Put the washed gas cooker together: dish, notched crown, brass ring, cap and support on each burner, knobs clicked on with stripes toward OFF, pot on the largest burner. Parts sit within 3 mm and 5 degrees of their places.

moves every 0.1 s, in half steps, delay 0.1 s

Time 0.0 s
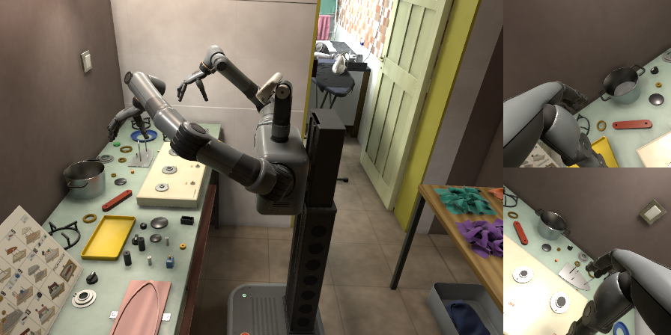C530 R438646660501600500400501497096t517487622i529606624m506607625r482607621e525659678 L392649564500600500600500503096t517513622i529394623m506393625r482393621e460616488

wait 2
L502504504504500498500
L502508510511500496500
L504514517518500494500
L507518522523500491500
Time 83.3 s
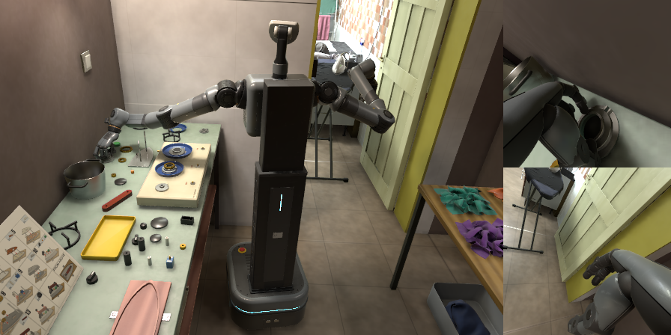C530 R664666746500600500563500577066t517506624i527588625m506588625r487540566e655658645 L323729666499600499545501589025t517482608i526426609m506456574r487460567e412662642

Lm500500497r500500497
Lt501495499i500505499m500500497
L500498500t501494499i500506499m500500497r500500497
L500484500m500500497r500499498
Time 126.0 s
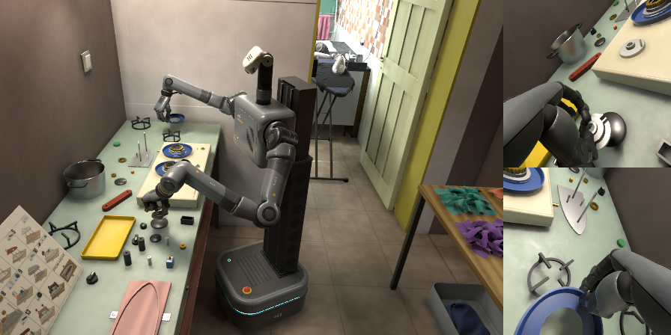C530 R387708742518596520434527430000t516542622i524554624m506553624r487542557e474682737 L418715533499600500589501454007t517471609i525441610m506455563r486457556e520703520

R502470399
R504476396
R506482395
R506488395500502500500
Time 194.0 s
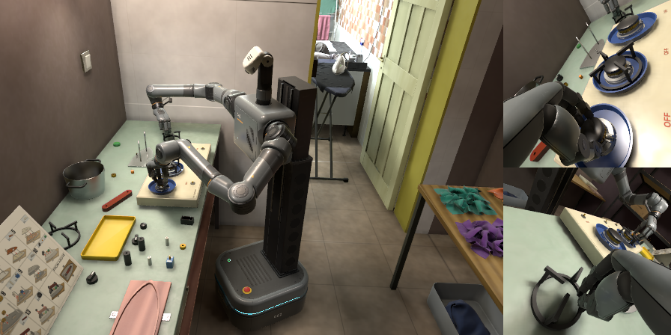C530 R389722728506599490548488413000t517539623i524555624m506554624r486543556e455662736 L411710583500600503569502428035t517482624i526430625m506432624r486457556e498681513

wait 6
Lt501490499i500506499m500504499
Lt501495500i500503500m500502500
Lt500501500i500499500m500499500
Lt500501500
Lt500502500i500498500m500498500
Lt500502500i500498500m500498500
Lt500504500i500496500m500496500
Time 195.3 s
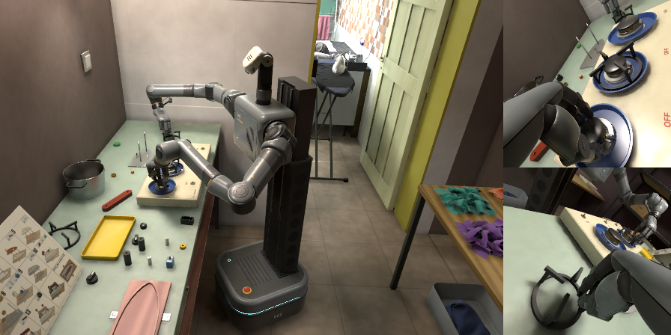C530 R389722728506599490548488413000t517539623i524555624m506554624r486543556e455662736 L411710583500600503569502428039t517485624i526428625m506430624r486457556e498681513

Lt500504500i501493500m500491500r500502504
Lt500501500r500503506
Lm500494501r500502507
Lr500501506
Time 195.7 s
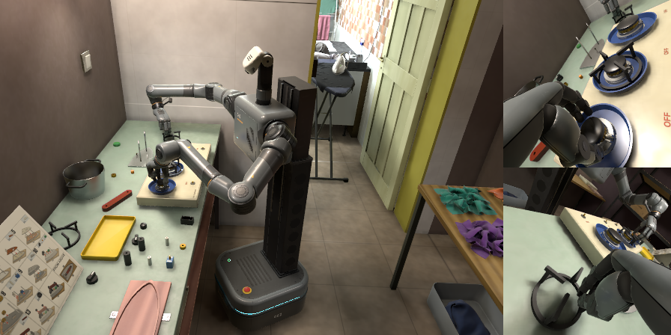C530 R389722728506599490548489413000t517539623i524555624m506554624r486543556e454662736 L411710583500600503569502428050t516488624i526421625m506422624r487459561e498681513

R500488500 L500488500r500500504
R500472500 L500474500r500500503
R501450496 L496458489500494500500
R498430490e506460505 L494446474500488500500t500498500i500501500m500502500
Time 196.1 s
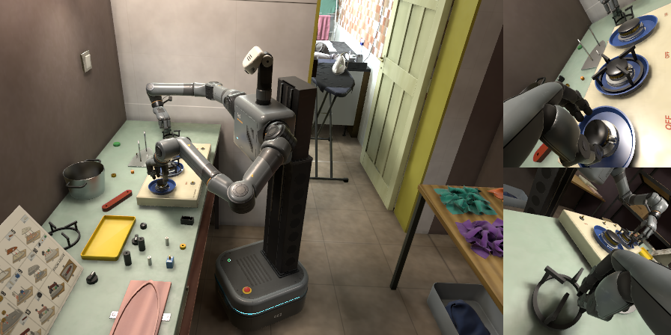C530 R389718728506599490548489413000t518539623i524555625m506554624r486543556e455661736 L411706583500600503570502428050t517487624i527420625m506421625r487460566e498680513

R493416478500504500500e500456503 L488450456498478499500t500493500i499507500m500507500
R487408463500508500500e500456500 L484464442498470499500t500488500i499512500m500513500
R481414445498512499500e498462499 L479480432500466500500t500488500i499512500e516484485
R477422431498514499500 L477490431499466502500t500496500i499506500m500506500
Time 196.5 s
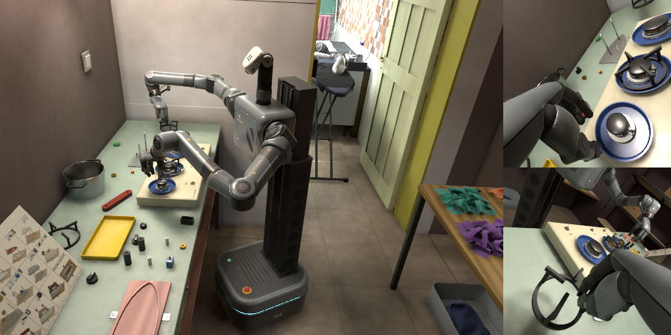C530 R386700722505599490544489411000t518539623i524555625m506553624r486543556e455652737 L408697573500600503581502442033t517479624i526429625m506429625r487460566e498675511

R475432421500518500500 L479496432497464500500t500496500i500503500m500502500
R473444414500520500500 L481500433498464499500t500499499i500502499m500502499
R474456410498520499500e492474491 L481500433498466499500t500500499i500501500m500501500
R474466404498522499500e488476490 L479500432498466499500t500498500i500502500m500502500
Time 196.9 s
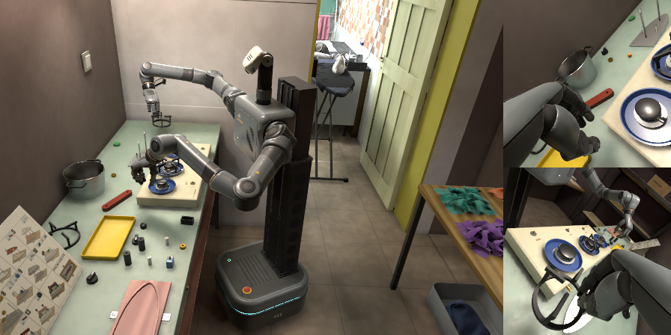C530 R381687705505599490532489406000t518539623i524555625m506553624r486543556e454646735 L403696558499600502594501466024t517474623i525434624m506434625r487460566e502673508

R478476400500524500500e489478491 L479500432497466500500t501493499i500504500m500503499r500500499
R480484397500526500500e490498494 L479500432497464500500t501486497i499507498m500506497r500500497
R483492396500526500500e487506494 L481500433498464499500t500500501i500499500m500499500r500500501
R486498396497526500500e491504495 L479500435500466500500t499504501r500500501
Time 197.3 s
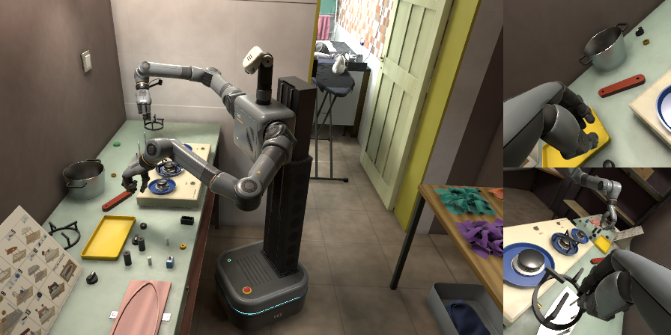C530 R376682683504599490514490402000t518539623i524555625m506553624r486543556e452642733 L398696543500600501600500492011t517466622i525439624m506438623r487460565e503672507

R491502393497528500500t508545470i498472484m500478485e492490494 L479500438499468502500
R497506392499528502500 L484502445497472500500
R501508393499528502500 L488500458498478499500t500501500i500499500m500499500
R506510395499528502500 L492496472498486499500
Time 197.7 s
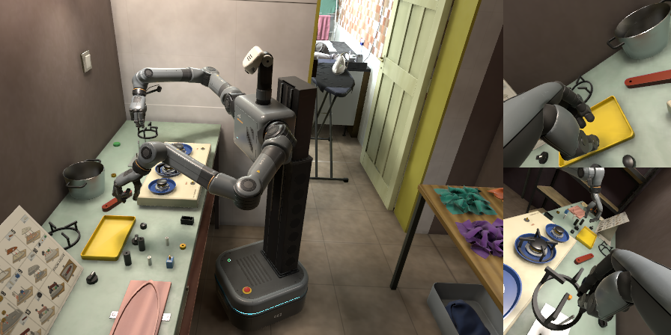C530 R374683660502599490494490401000t517539623i524555625m506554624r486543556e449641732 L394696530500600500599500514021t516472623i525434625m506434625r487460566e502671507

R513510395497528500500 L496496486499492502500
R519510395497530500500
R526510396500530500500 L501500498500500500500
R533510397499530502500
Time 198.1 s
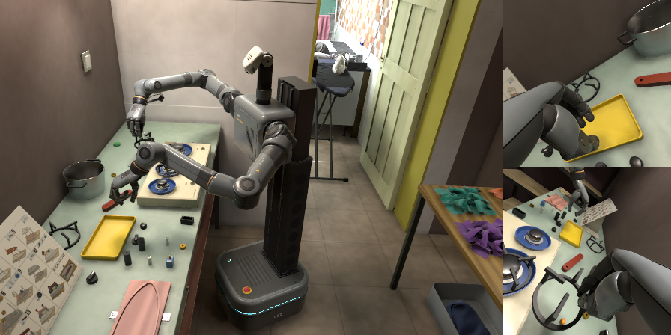C530 R377685637500599490473490404000t517539623i524555625m506554624r486543556e445643730 L393695528500600500598500520022t516472623i525434625m506434624r487460566e502671507

R537510401497530500500
R543512403497530500500
R550512404499530502500
R556510406499528502500
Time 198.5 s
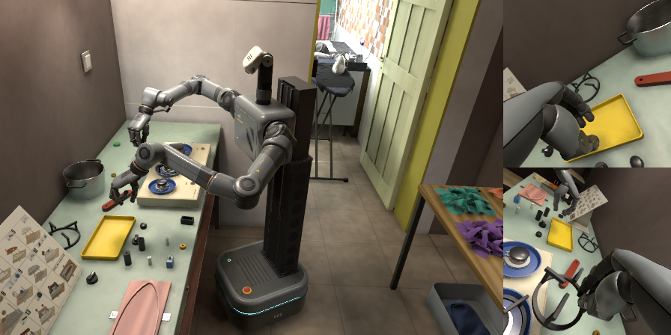C530 R386688616499599490452491413000t517539623i524555625m506554624r486543556e437650725 L393695527500600500598500519022t516472623i525434625m506434624r487460566e502671507

R561510410497528500500 L500500500
R565512414497528500500
R564514425497526500500
R559514437498522499500
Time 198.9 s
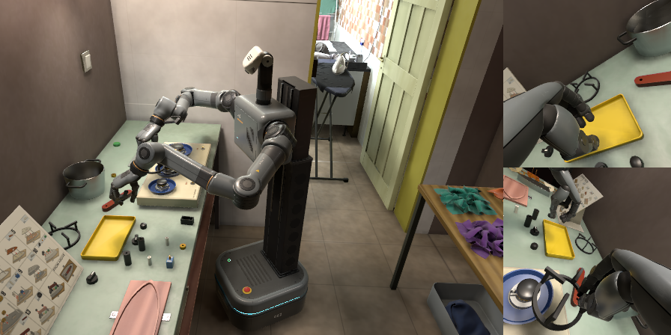C530 R399691597496599490436490424000t517539623i524555625m506554624r486543556e426662712 L393695527500600500598500519022t516472623i525434625m506434624r487460566e502671508

R545516457498516499500
R528518474498510499500
R515514489
hold
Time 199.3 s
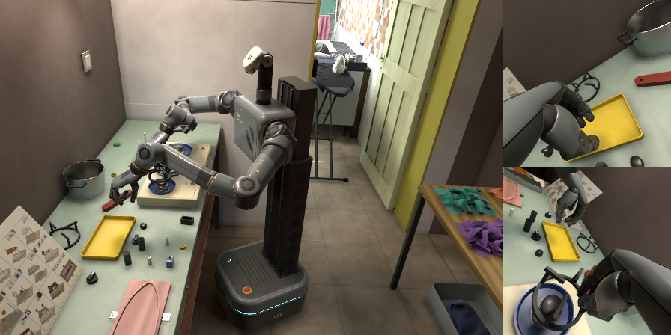C530 R408694588496599490428490432000t517539623i524555625m506554624r486543556e421670700 L393695527500600500598500519022t516472623i525434625m506434624r487460566e502671508

hold
hold
R499506502500496500500
R500516503498492499500
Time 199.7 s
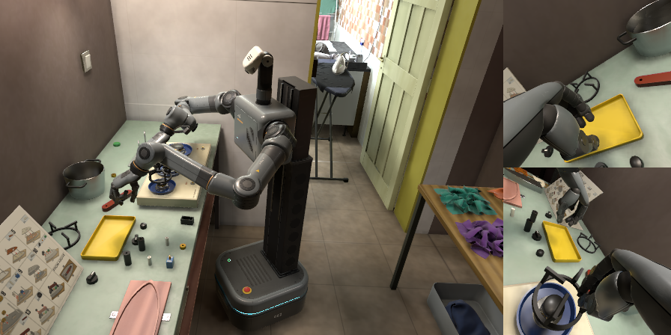C530 R408695588496599490428490431000t517539623i524555625m506554624r486543556e421670699 L393695527500600500598500519022t516472623i525434625m506434624r487460566e502671508

R500526503498490499500
R500530503498492499500
R500528503498494499500
R502524501
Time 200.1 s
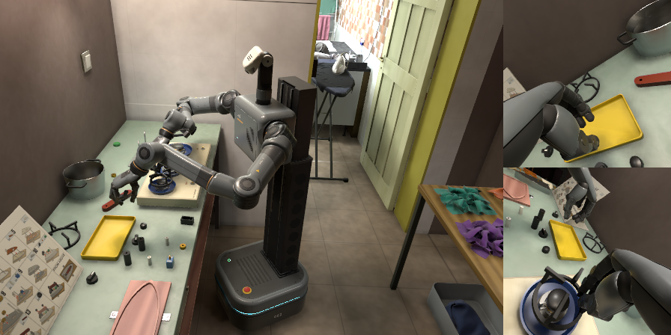C530 R408701589497599489432490427000t517539623i524555625m506554624r486543556e423672702 L393695528500600500598500519022t516472623i525434625m506434624r487460566e502671507

R500520500
R500520500
R502520501
R502518501
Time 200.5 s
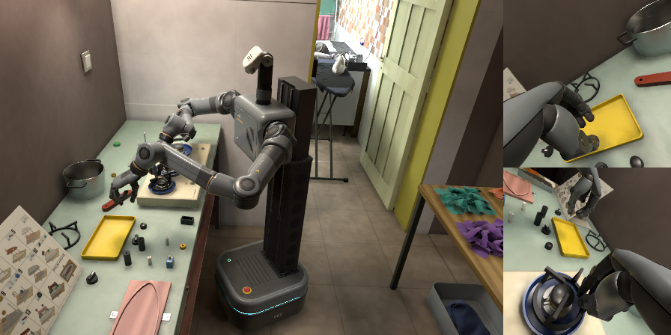C530 R408706589498599489433490426000t517539623i524555625m506554624r486543556e424674703 L393695527500600500598500519022t516472623i525434625m506434624r487460566e502671507

R500512500
R500508500
R500504500
hold
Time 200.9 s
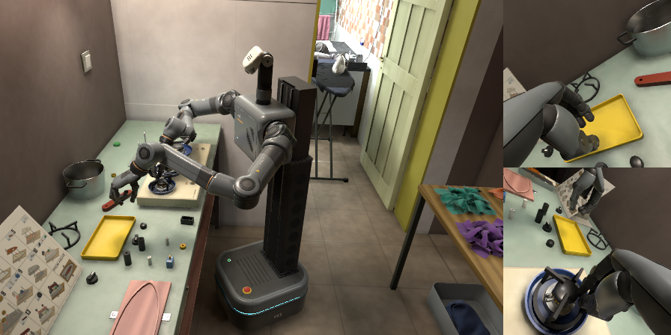C530 R408708589498599488433490426000t517539623i524555625m506554624r486543556e425676703 L393695527500600500598500519022t516472623i525434625m506434624r487460566e502671507

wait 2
Rt506536480i498478488m500483490
Rt502513495i499492497m500494497
Rt500499500i500501500m500501500
Rt500499500i500501500m500501500
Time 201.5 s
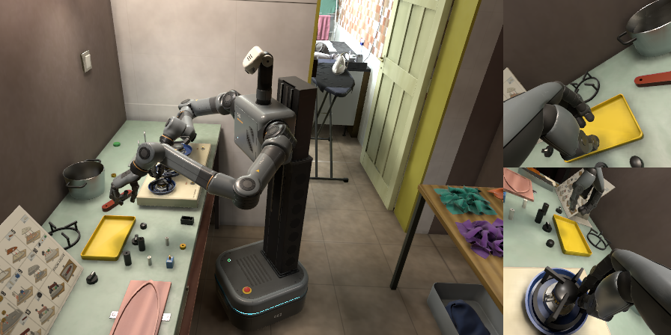C530 R408708589498599488433490426000t517538623i524555625m506554624r486543556e425676703 L393695527500600500598500519022t516472623i525434625m506434624r487460566e502671507

Rt500499500i500502500m500502500
Rt500499500i500502500m500502500
Rt500495500i501505500m500506500r500499502
Rt500493500i501506500m500507500r500499505
Rt500495500i500504500m500505500r500497506
